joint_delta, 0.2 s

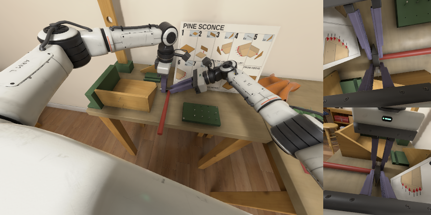R joints 70 3 -67 39 -63 70 -79, 570 117 21, -14 83 -53, 99 17 0, 20. L joints 92 26 -95 72 92 -88 -35, 562 163 17, 1 3 -100, -99 -16 -1, 20. Torso joints 296. Base. Head 20 52. Camera 141 22 418, 58 21 -79, 34 -94 0

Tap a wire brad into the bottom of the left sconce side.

R492488508492514500485480 L501500499501501497501480 B500500500 E499500
